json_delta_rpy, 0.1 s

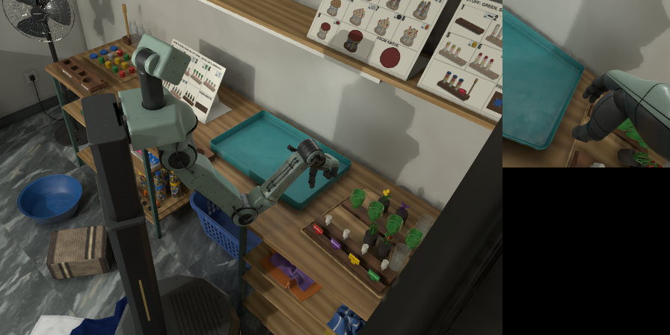R 644 14 152, 0 0 -100, 94 35 0, 71, tips 19 11 149, 31 101 150, 8 101 150, -13 48 80. Base. Camera -116 -1086 1400, 28 68 -68, 93 -36 3

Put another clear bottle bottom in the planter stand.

{"arm": {"position": {"x": 9.7, "y": -22.1, "z": 1.2}, "rotation": {"roll": 0.1, "pitch": 0.1, "yaw": -1.5}}}
